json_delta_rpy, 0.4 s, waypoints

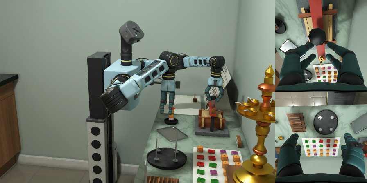R 320 -330 294, 0 0 -100, 0 100 0, 112, tips 19 -66 131, 19 66 131, -19 66 131, -19 -66 131. L 551 123 204, -1 0 -100, 99 -10 -1, 32, tips 18 23 131, 19 -25 131, -19 -23 131, -19 22 131. Base. Camera 442 -1689 776, -18 94 -29, 98 19 0

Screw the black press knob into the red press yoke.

{"right": {"position": {"x": -0.2, "y": 2.2, "z": 0.7}, "rotation": {"roll": -0.1, "pitch": -0.1, "yaw": 0.0}}, "left": {"position": {"x": 6.8, "y": 51.8, "z": -2.1}, "rotation": {"roll": -0.2, "pitch": 0.0, "yaw": 0.3}, "grip": 0.26, "thumb": {"thumb_x": 0.0, "thumb_y": 0.4, "thumb_z": 0.1}, "index": {"index_x": 0.0, "index_y": 3.7, "index_z": -0.6}, "middle": {"middle_x": 0.0, "middle_y": -1.1, "middle_z": 0.8}, "ring": {"ring_x": 0.0, "ring_y": 0.9, "ring_z": 0.2}}, "base": {"forward": -0.1, "left": 0.4, "turn_left": 0.0}}
